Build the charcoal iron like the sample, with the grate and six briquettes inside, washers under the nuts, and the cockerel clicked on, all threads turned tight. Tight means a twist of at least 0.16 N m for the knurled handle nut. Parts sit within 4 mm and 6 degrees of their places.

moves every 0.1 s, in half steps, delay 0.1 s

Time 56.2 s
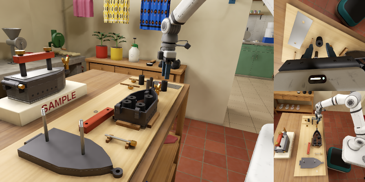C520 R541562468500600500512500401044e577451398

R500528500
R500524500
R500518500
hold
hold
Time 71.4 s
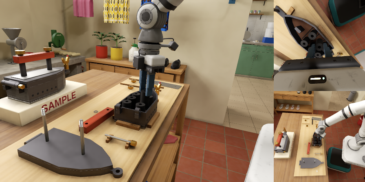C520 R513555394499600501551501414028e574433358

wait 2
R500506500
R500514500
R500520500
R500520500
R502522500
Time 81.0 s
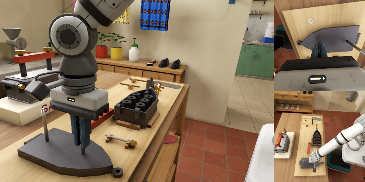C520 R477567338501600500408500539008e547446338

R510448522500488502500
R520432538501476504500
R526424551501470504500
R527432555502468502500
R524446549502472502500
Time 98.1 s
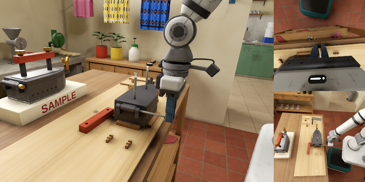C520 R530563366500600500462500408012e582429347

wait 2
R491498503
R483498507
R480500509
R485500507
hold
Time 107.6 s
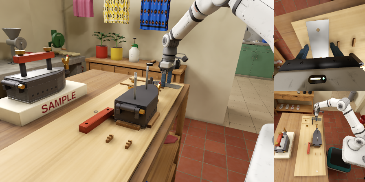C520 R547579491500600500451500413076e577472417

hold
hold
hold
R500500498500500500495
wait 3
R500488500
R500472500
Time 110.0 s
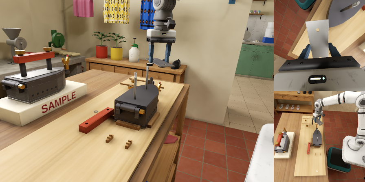C520 R528538445501600500405501469063e578439379

R483476458500520500500
R487482467500514500500
R489486472500512500500
R489490470498514500500
R487494467498514502500
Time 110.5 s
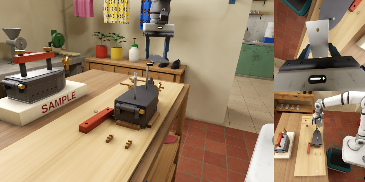C520 R524533435501600500401501485063e579435372

R487496469500514502500
R487496471500514500500
R483496458500520500500
R478498441500526500500
R470496426500532500500
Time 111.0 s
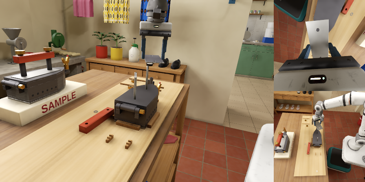C520 R520532426500600500400500501063e580434367

R467496421500536500500
R468496426500536500500
R471498430498532502500
R477502443498526502500
R483508457498520500500
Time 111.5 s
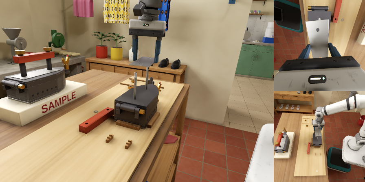C520 R512532407500600500405500531063e580431359

R488512474500512500500
R494514487500506500500
R499510496
hold
hold
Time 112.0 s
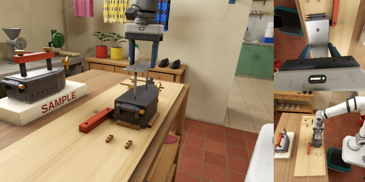C520 R510535402501600500408501538063e579431357

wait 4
R500502498
R502506498
R502508498500498500500
R502508500
R500508500
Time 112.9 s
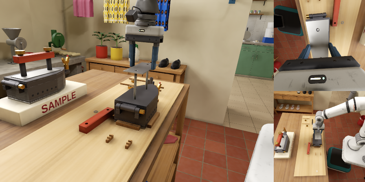C520 R510536401501600500407501537063e579431357

R500508500
hold
hold
hold
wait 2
R500512500
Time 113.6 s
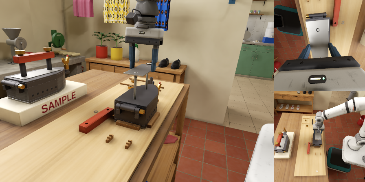C520 R510537401501600500407501537063e578432358

R500528500
R500542500
R500550500
R500554500
R500556500
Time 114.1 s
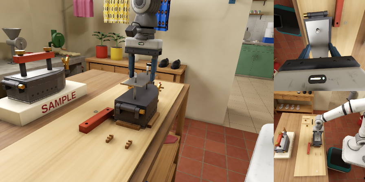C520 R510547401501600500407501537063e574433360

R500550500
R500540500
R500528498
R500518498
R500508500
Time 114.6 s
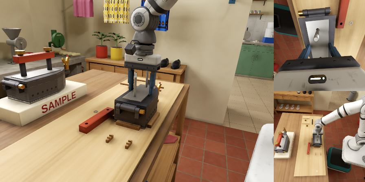C520 R510558401501600500407501537063e569437363

hold
hold
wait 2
R502498500500500500510
R502500500500500500509
R500500500
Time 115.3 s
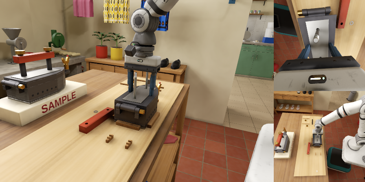C520 R510558401501600500407501537070e568437364

hold
hold
hold
R500486500
R500470500
R502444498
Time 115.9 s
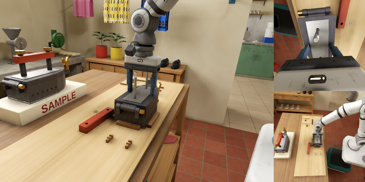C520 R510557401501600500407501537072e569437364

R502426498
R501414504
R502418511500500500496
R504438521
R505460529500498500500
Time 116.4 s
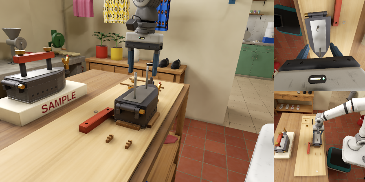C520 R510539402500600500407500537072e577432358

R504476535
R506486538500498500496
R507490544
R508494550500498500496
R506496546
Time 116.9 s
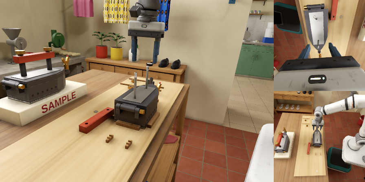C520 R512532412500600500407500536064e578432361

R506500538500498500496
R506502536
R507506540502498500496
R507512540
R507518540500498500496
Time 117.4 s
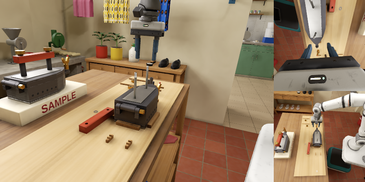C520 R513532423500600500406500535052e577434366

R509530554500498500500
R511544575500496498496
R513552591500496498500
R514554598500496500496
R516554598502496500500
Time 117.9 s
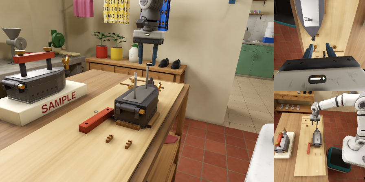C520 R516541439501600499405501532044e572441378

R516554598502494500496
R515552592
R514550584500496500496
R511542567
R508536550502498500500
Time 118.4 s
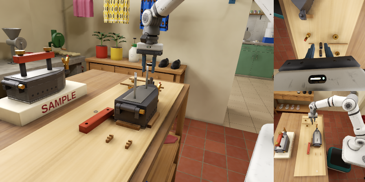C520 R520556464501600499404501528032e568454396

R505528527
R502520511
R500510502
hold
R500500500
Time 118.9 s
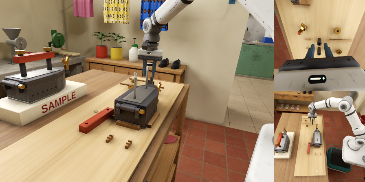C520 R521562471501600500404501527032e566460402

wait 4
R500512500
R500526500
R500536500
R500534500
R502528498500498502500
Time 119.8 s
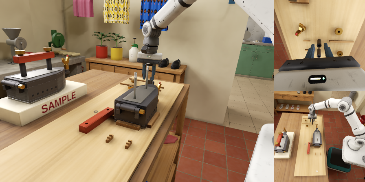C520 R521567471501600500404501527032e566462403

R500520498
R500508500500500500500
hold
hold
R502500500500500500482
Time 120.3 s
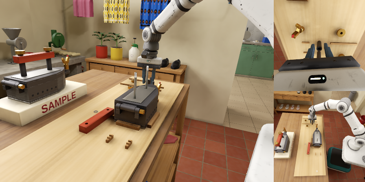C520 R521571471500600500404500527032e565464404

hold
hold
hold
hold
hold
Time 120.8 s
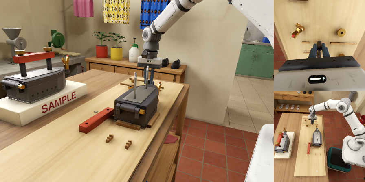C520 R521572471500600500404500527017e565464404

R500498498500500500496
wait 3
R500488500
R500474500
R499458496
R498450486
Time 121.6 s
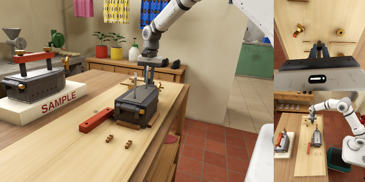C520 R521569471500600500404500527017e565463403

R497444461
R494440438
R493436422
R492436415
R493434412
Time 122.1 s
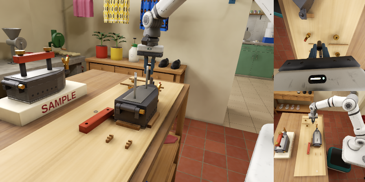C520 R520554459500600500404500527017e569451393

R491434411498498500500
R491436413
R493438413
R492442417500500500500
R493446424
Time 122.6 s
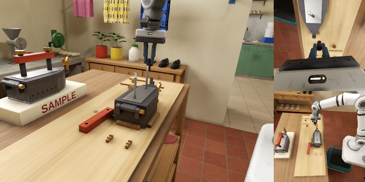C520 R518538436500600500403500526017e575438375

R495456436
R497466449
R496476463
R497484469
R495492469
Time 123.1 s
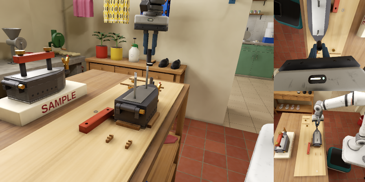C520 R516527421500600501403500526017e580432363

R496496467
R496504475
R500510488
R500510498
hold
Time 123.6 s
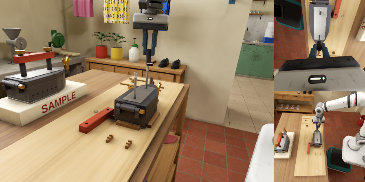C520 R515527414500600500403500526017e582431360

hold
hold
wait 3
R500504500
R500510500
R500512500
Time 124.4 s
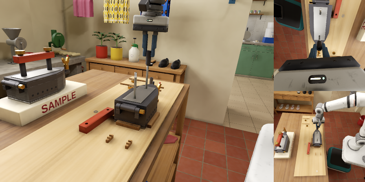C520 R515528414500600500403500526017e581431360

R500512500
hold
hold
hold
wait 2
R500512500
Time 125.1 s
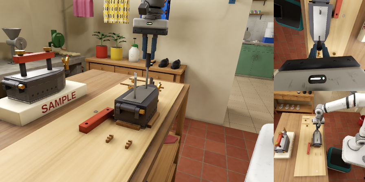C520 R515530414500600500403500526017e581431361

R500526500
R500542500
R500550498
R500556498
R500554500
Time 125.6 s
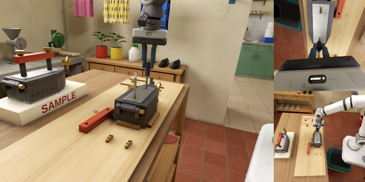C520 R515540414500600500403500526017e578433363

R500548500
R500538500
R500526500
R500516500
R500506500
